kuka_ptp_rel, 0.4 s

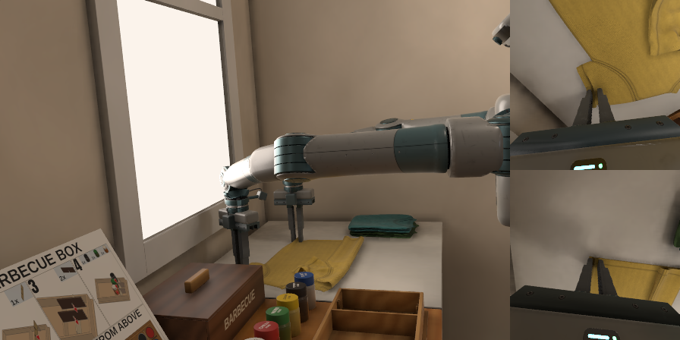R joints 88 12 -102 51 97 -79 115, 777 -119 794, 0 0 -100, -97 -24 0, 13. L joints 91 20 -108 55 -79 76 -73, 780 198 795, 0 0 -100, -96 28 0, 13. Torso joints 621. Base. Camera -72 1345 1258, 56 -82 -13, -83 -55 -8

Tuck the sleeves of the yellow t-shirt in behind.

R: PTP_REL {A1 0.01, A2 0.14, A3 -0.01, A4 0.30, A5 -0.15, A6 0.16, A7 0.17}
R: GRIP(8.9)
L: PTP_REL {A1 0.07, A2 0.05, A3 -0.12, A4 0.30, A5 -0.20, A6 -0.09, A7 0.31}
L: GRIP(8.9)
